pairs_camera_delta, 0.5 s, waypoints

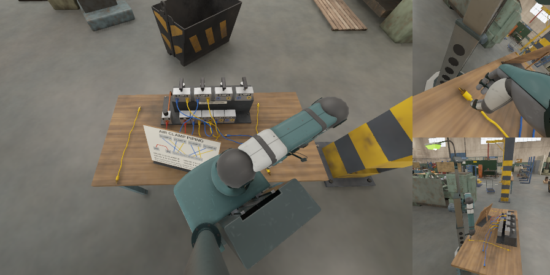R 401 177 958, 2 54 84, -93 32 -18, 26, tips 15 26 124, 21 67 125, 4 67 125. Base. Head -30 63. Camera 1811, 0 -45 -89

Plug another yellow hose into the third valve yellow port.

position x=-1 y=+26 z=+36 rotation rx=+0.0 ry=+0.3 rz=+0.8 grip=+1 thumb thumb_x=+0 thumb_y=+0 thumb_z=+0 index index_x=+0 index_y=+1 index_z=+1 middle middle_x=+0 middle_y=+0 middle_z=+0 | base forward=+0 left=+0 turn_left=+0.0 | head pan=+0.1 tilt=+0.0
